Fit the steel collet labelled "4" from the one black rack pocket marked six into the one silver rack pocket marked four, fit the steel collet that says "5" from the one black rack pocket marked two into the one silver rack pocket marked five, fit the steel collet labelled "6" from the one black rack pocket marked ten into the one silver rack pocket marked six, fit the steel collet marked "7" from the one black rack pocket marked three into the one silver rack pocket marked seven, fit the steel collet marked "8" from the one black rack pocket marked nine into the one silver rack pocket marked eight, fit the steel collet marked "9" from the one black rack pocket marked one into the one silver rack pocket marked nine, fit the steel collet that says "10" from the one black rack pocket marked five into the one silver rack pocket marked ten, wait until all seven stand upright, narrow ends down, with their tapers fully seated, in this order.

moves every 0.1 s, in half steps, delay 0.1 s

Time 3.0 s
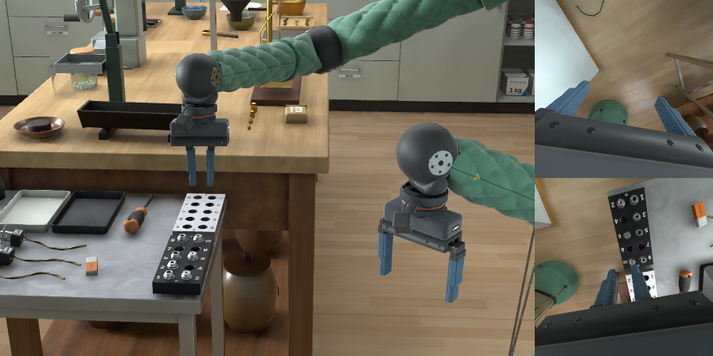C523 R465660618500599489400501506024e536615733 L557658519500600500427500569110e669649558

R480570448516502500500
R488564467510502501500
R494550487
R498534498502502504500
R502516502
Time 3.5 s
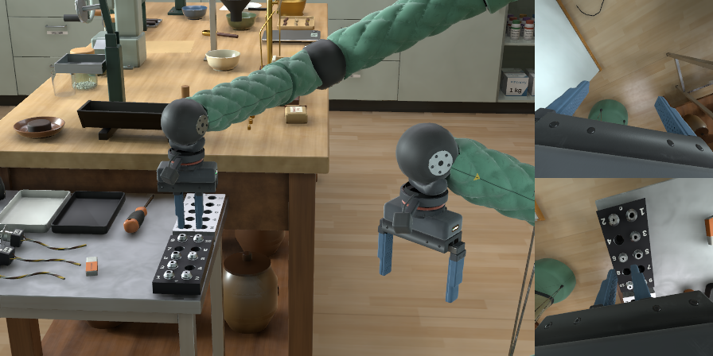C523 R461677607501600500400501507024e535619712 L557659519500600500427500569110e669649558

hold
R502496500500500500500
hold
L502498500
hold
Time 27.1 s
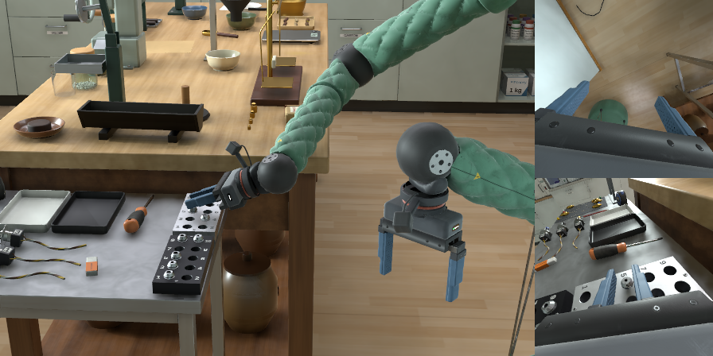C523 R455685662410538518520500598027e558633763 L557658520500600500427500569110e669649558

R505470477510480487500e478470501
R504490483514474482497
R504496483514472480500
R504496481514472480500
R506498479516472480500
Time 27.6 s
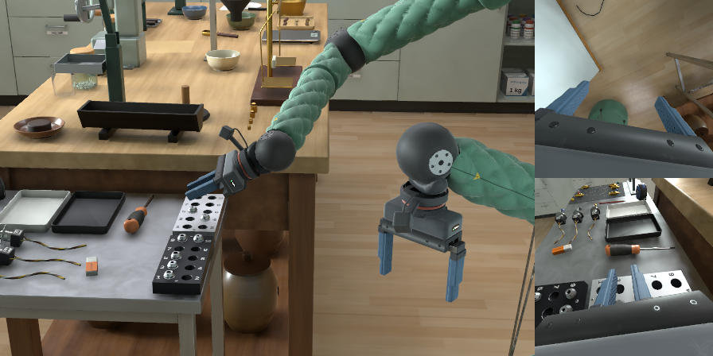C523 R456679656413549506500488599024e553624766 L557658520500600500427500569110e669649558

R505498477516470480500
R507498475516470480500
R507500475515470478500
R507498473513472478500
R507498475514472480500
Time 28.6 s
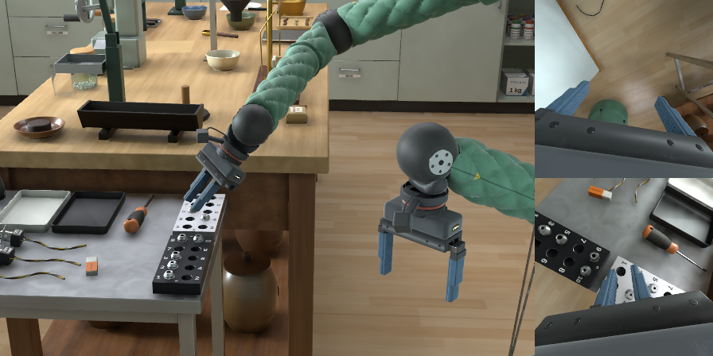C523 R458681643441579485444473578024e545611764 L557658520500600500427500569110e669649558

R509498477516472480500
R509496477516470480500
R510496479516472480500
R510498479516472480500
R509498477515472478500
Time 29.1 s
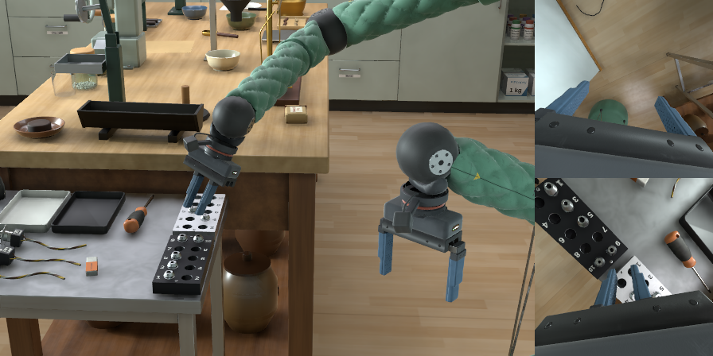C523 R460681637461591484421476556024e541610757 L557658520500600500427500569110e669649558

R510496479516472480500
R510496479516470480500
R510498483516472480500
R510496487516472480500e482504436
R509496491516472480500
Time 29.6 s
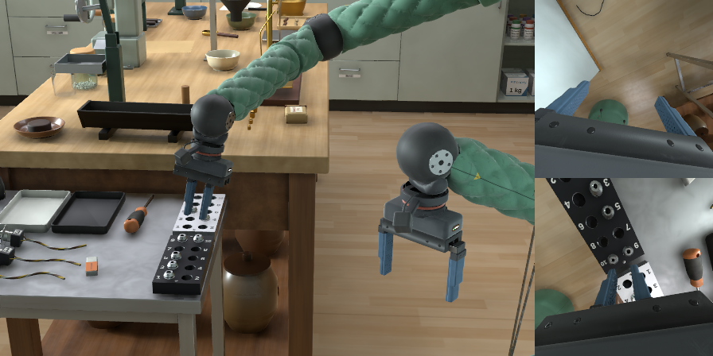C523 R461682631483598490405487529024e537611745 L557658520500600500427500569110e669649558

R507500491514474482500
R508506485512478484500
R506516485509486489500
R504526485
R503524492
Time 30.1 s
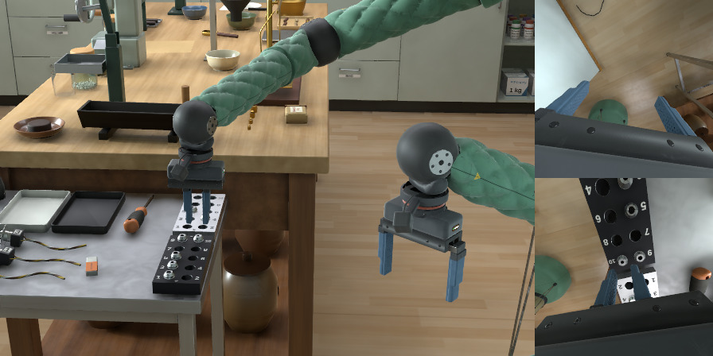C523 R463684627500600499400500508024e534611733 L557658519500600500427500569110e669650558

hold
hold
hold
R502510500
R502522500
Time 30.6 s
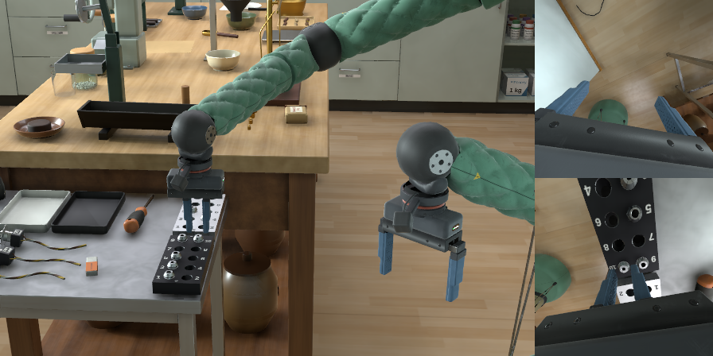C523 R463688626500600500400500507024e534613731 L557658520500600500427500569110e669650558

R504522500
R502512502
R502504502
hold
R504496502500500500476
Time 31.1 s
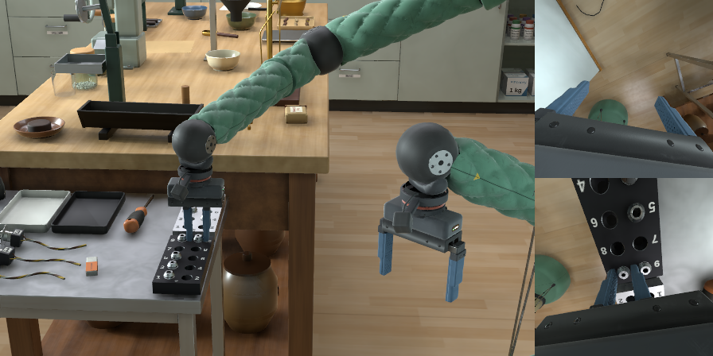C523 R463693626500600500400500507024e535615730 L557658520500600500428500569110e669650558

hold
hold
hold
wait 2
R502482500
R502466500
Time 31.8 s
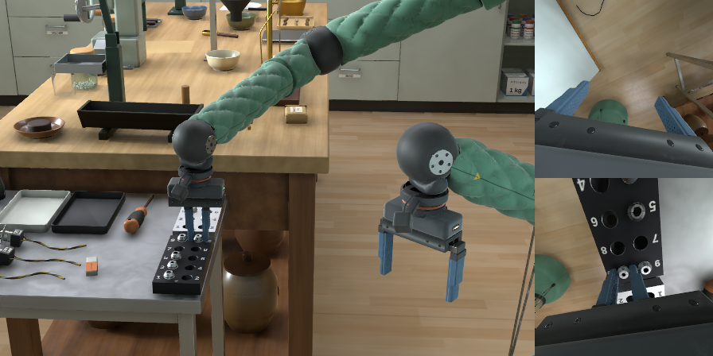C523 R463693626500600500400500507020e535615730 L557658520500600500427500569110e669650558

R502446504
R504434514
R505440538
R508460564
R510480585
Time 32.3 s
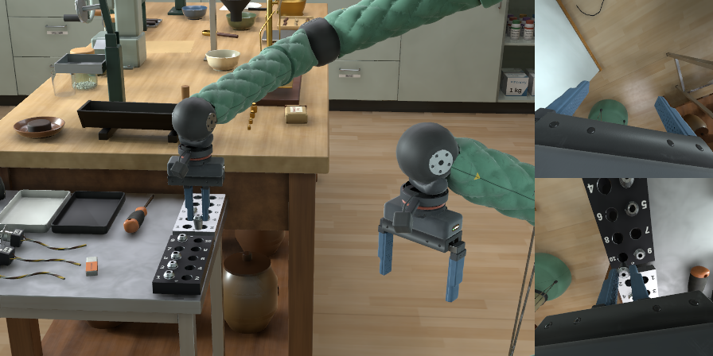C523 R463681630500600500400500507020e534610736 L557658520500600500428500569110e669650558

R509492594e510476563 L502496502
R510498596
R509500594
R509512575 L504498498
R505522556
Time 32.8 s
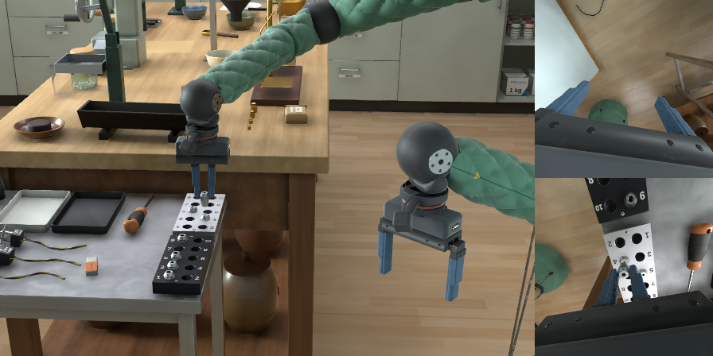C523 R465679654500600500400500507020e537601757 L557658520500600500427500569110e669650558

R506530530
R503526512
R502516504
R502502502
hold
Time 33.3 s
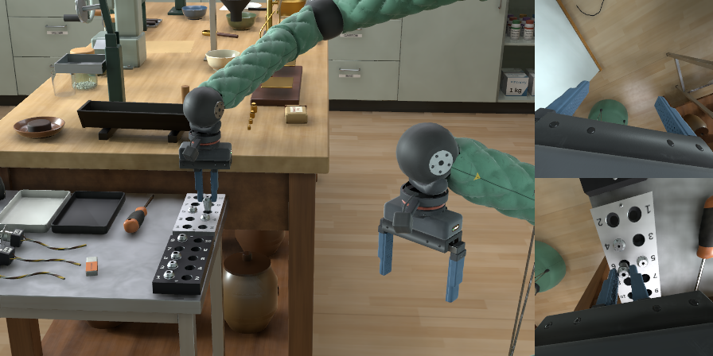C523 R465686662500600500400500507020e539601762 L557659519500600500428500569110e669649558

hold
R502494500
hold
hold
L502496502
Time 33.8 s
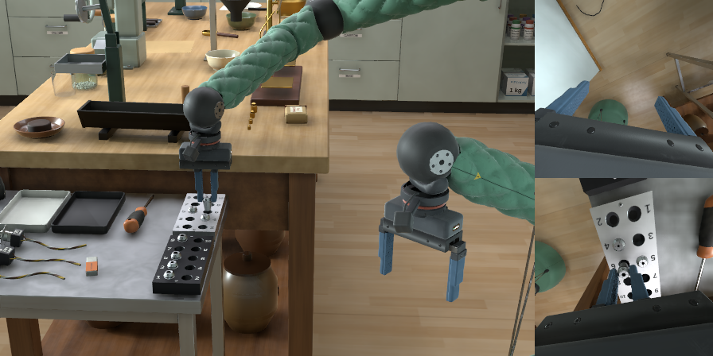C523 R465686662500600500400500507020e539601762 L557658519500600500427500569110e669650558

R502496500 L502496502
hold
R502494500
hold
R502500500
R504512500
R504520502
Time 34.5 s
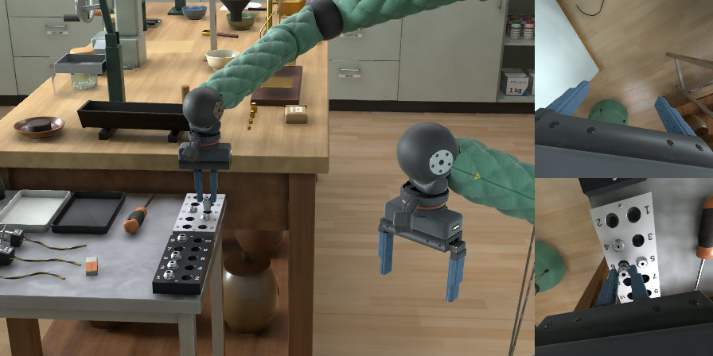C523 R465686662500600500400500507020e539601761 L557658520500600500427500569110e669650558

R502522502
R502516500
R504512500
R502506500500500502500
R502500500
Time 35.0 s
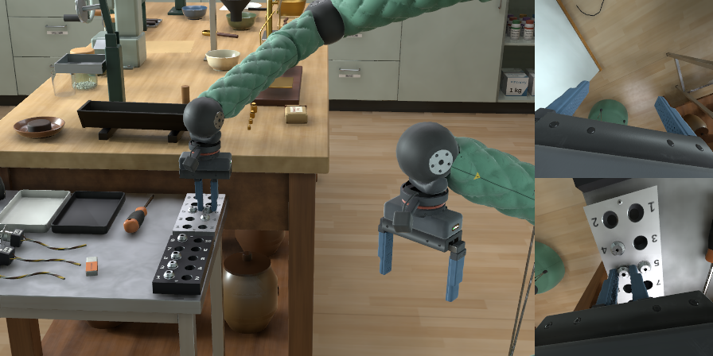C523 R465692662500600500400500507020e540604760 L557658520500600500428500569110e669650558

hold
hold
R502496500500500500510
R502496500500500500504
hold
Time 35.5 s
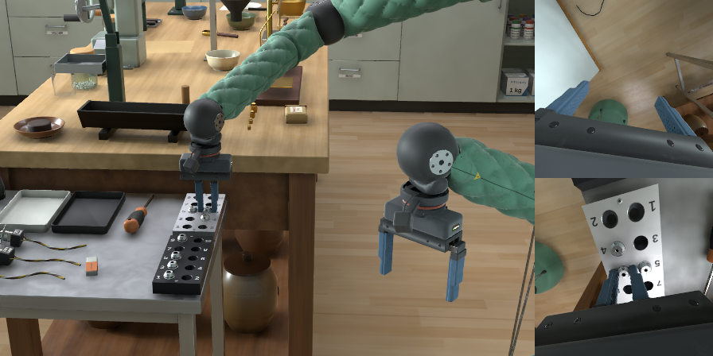C523 R465693662500600500400500507028e540604760 L557658520500600500427500569110e669649558

hold
R502488500
R502472502
R500458486
R495450458
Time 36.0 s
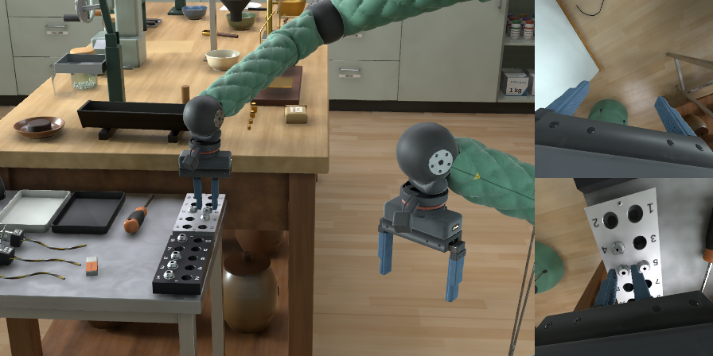C523 R465689662500600500400500507024e540603760 L557658520500600500428500569110e669650558

R489460427
R483478407
R484494397500498500505e478538388 L502498500
R482496397e480532384
R482494397e483528377
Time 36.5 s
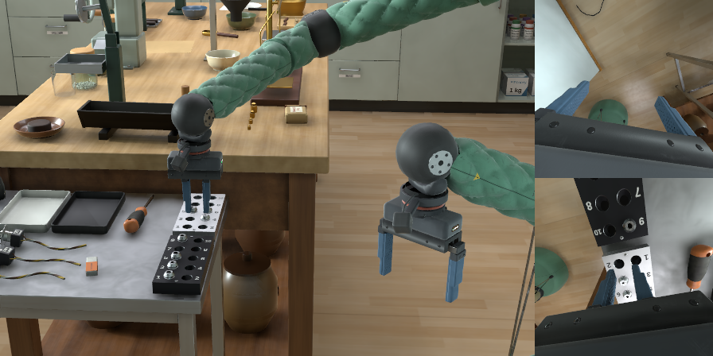C523 R461684640500600500400500507029e535608744 L557659519500600500428500569110e669649558

R483494395
R482494399
R483496395
R482498397
R485502405
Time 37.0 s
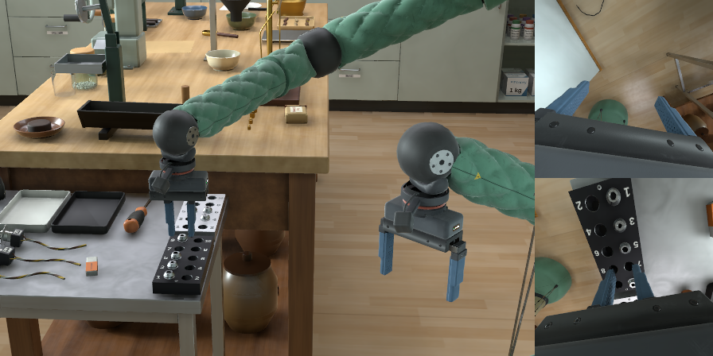C523 R455684612501600500400501506029e532613716 L557658519500600500427500569110e669649558

R489508425
R495516456 L502496502
R498514482
R500506496
R502498500
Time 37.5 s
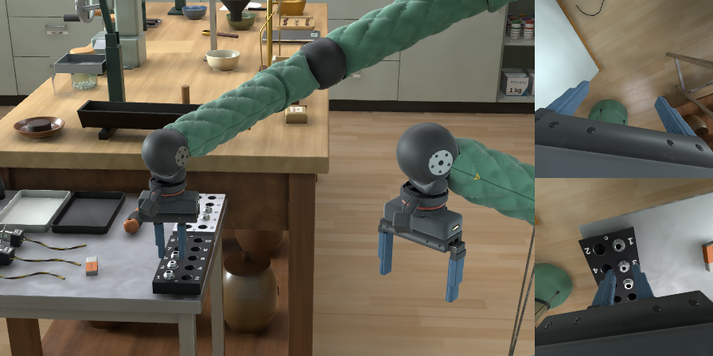C523 R452687598500600500400500506029e533614696 L557658520500600500427500569110e669649558

hold
hold
R504496500
hold
R504496503
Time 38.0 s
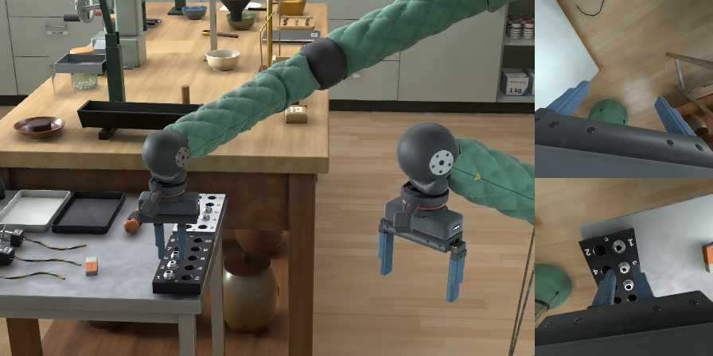C523 R452688597500600500400500506029e533614695 L557658519500600500427500569110e669649558

hold
L504496500
hold
hold
R504510500
R502522500
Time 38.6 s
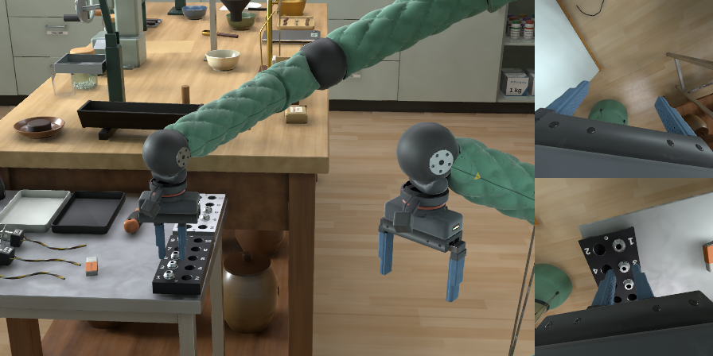C523 R453688598500600500400500506029e533614696 L557658519500600500428500569110e669649558

R502522502
R502510500
R502504502 L502496502
R504498502
R502494502500502502500
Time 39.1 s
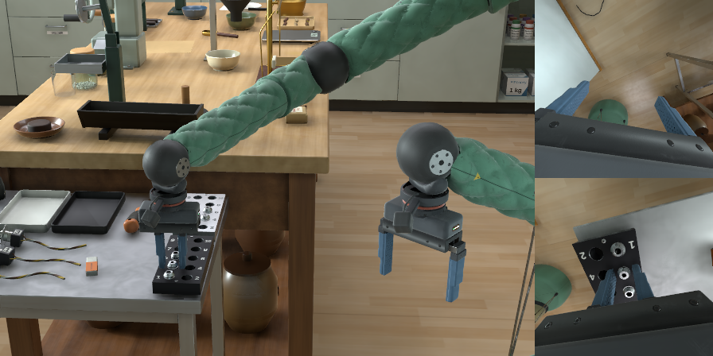C523 R452693598500600500400500506029e534616694 L557658519500600500427500569110e669649558

R502494500500502502471
hold
hold
hold
hold
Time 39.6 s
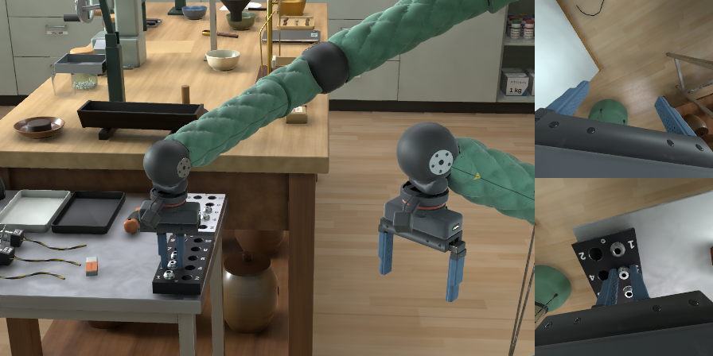C523 R452693598499600500400499507020e534616694 L557658520500600500427500569110e669649558

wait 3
R504480502
R504462502
R503442508e491478493
R506432519
R506442548
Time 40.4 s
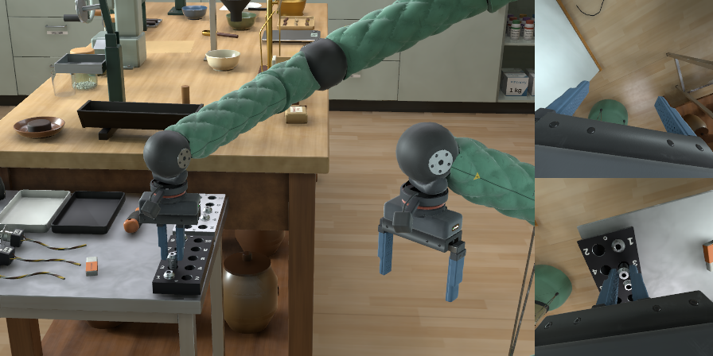C523 R453687598499600500400499507020e533614697 L557658520500600500428500569110e669649558

R509466573
R510484596500500498500
R510492603
R511498609
R511498607
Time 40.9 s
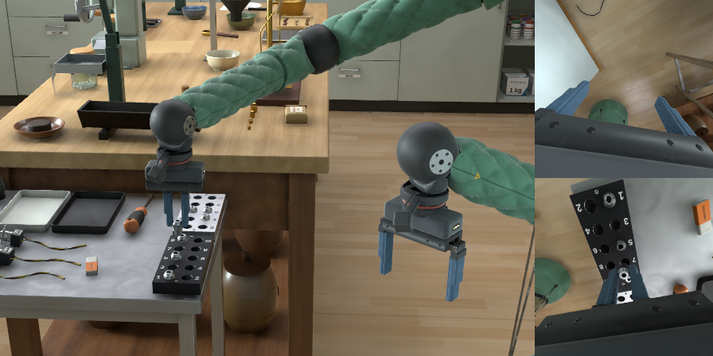C523 R454678618499600500400499507020e532611719 L557658520500600500427500569110e669650558

R509496610e507484578
R511496609
R511494609
R511496607
R509496606
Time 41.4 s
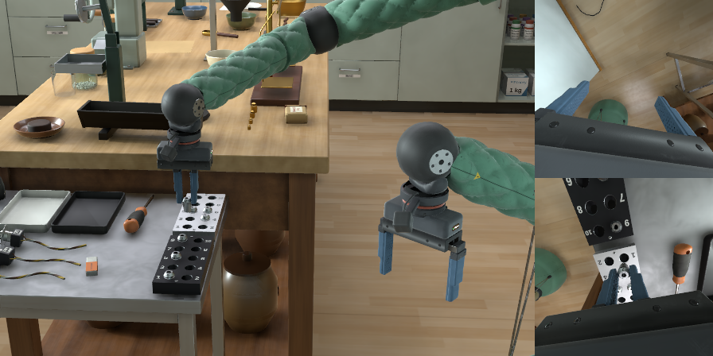C523 R456679646499600500400499507020e535605746 L557658520500600500427500569110e669650558

R510500600
R510510581
R507522562
R504530536
R504530516
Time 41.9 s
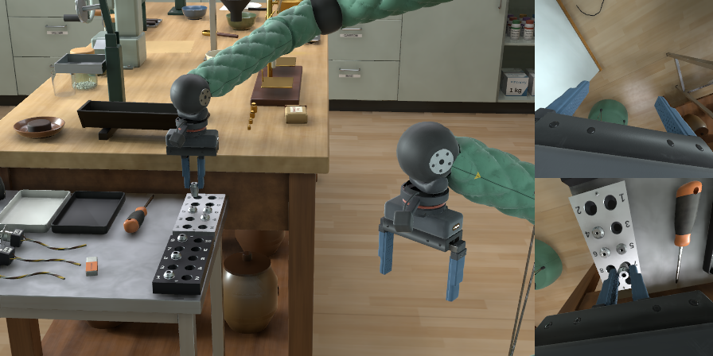C523 R458682670500600500400500507020e539598764 L557658520500600500427500569110e669649558

R502516504
hold
hold
R504496502
hold
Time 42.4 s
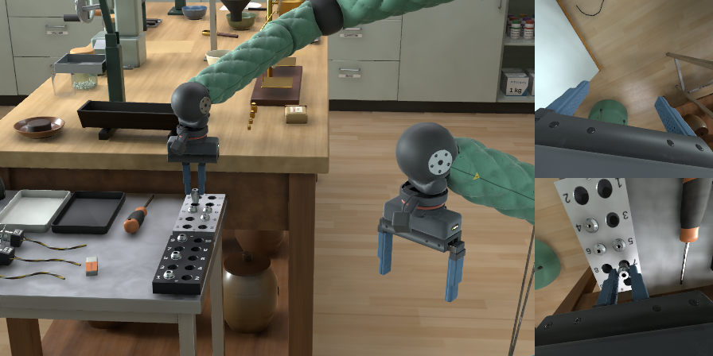C523 R458686672500600500400500507020e540599765 L557658520500600500428500569110e669649558

R502506500
R502516500
R502522500
R502520500
R502516500
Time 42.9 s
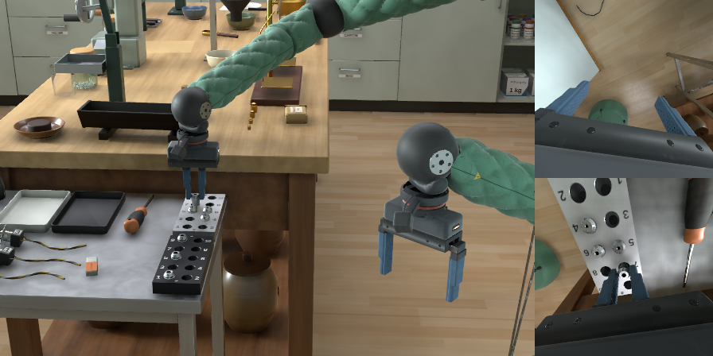C523 R458690672500600500400500507020e540601764 L557658519500600500427500569110e669649558

R502508502
hold
hold
R504498500500500500510
R504498500500500500509
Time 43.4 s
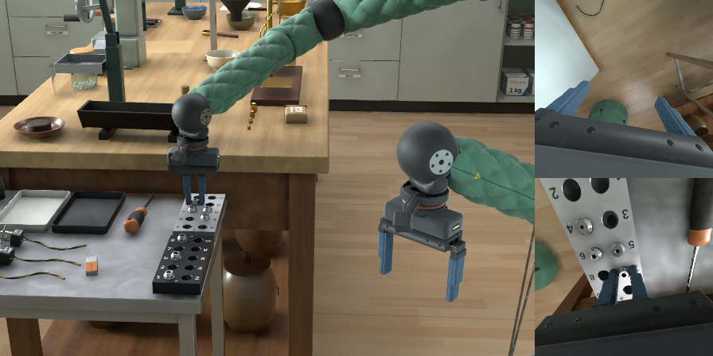C523 R458693672499600500400499507020e540602763 L557658520500600500427500569110e669649558

hold
hold
R502492502
R502478502
R502462496
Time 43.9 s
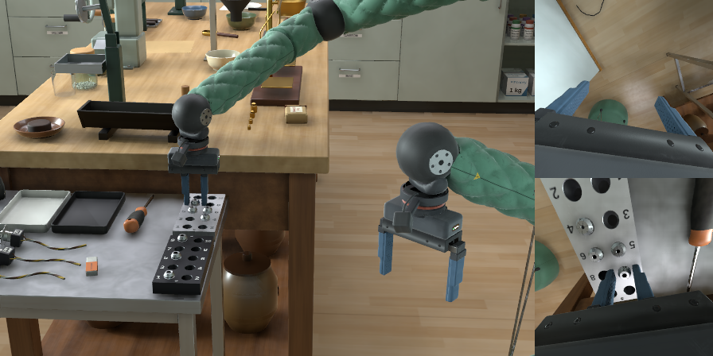C523 R458693672500600500400500507029e540602763 L557658520500600500427500569110e669649558

R500452468
R498454436e479516440
R497470408
R495484394
R495496388 L502498500
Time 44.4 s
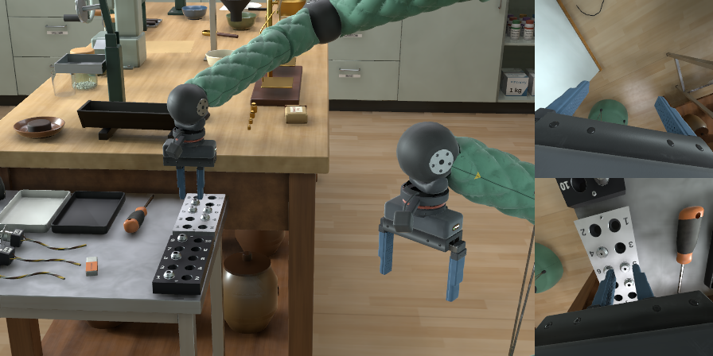C523 R457684657500600500400500507029e537602756 L557658520500600500428500569110e669649558

R495496392
R496498398
R497502408
R500512432
R501518462 L502496502
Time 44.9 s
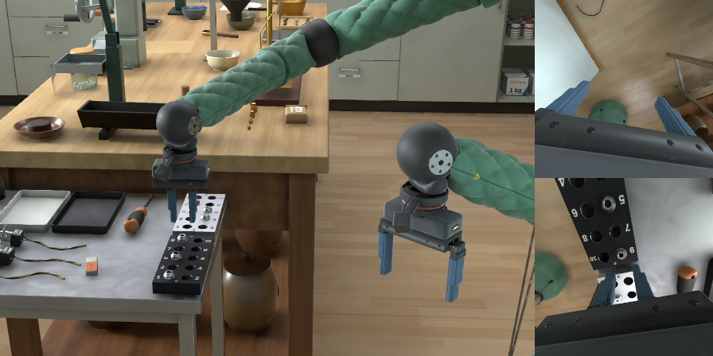C523 R455685630500600500400500507029e533611732 L557658519500600500427500569110e669650558

R500512486
hold
R502496502
hold
L504498500
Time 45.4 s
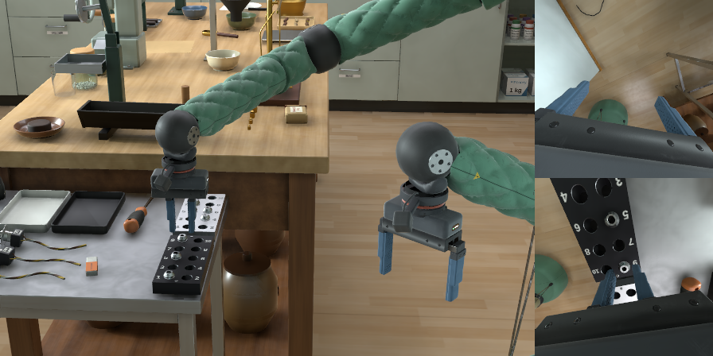C523 R455688627500600500400500507029e533613726 L557658520500600500427500569110e669650558

R502496500
hold
R500496500
hold
hold
hold
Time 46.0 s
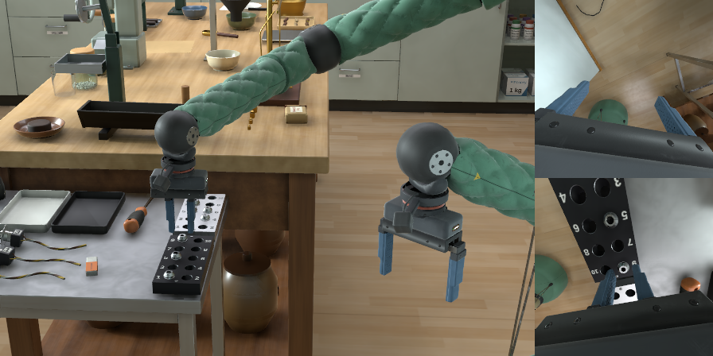C523 R454688627500600500400500507029e533613726 L557658520500600500428500569110e669650558

R504508502
R504520502
R504522500
R502514500
hold
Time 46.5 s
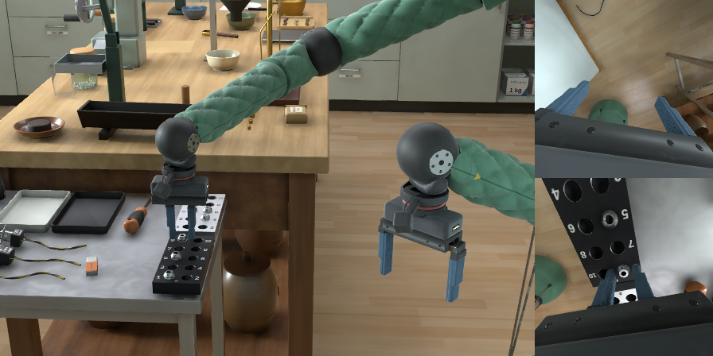C523 R454692627500600500400500507029e534615725 L557658520500600500427500569110e669650558

hold
R504496502500500500471
hold
R502496500
hold
